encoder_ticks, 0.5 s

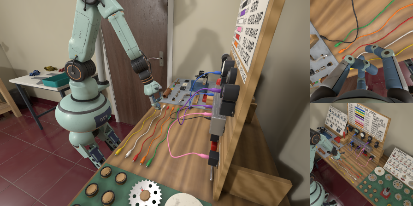R joints -11 14 135 -104 1 -91, 409 89 912, 38 9 -92, -82 -42 -38, 29, tips 0 29 102, 17 9 147, -17 10 147. Torso joints 268. Base. Camera 658 -554 1305, -35 80 -48, 92 38 -4
1919,2207,3583,869,2057,1007,29,0,29,102,17,9,147,-17,10,147,268,0,0,2048

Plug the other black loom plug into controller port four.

1915,2226,3611,1149,1905,628,28,0,29,102,17,9,146,-17,10,147,268,0,0,2048
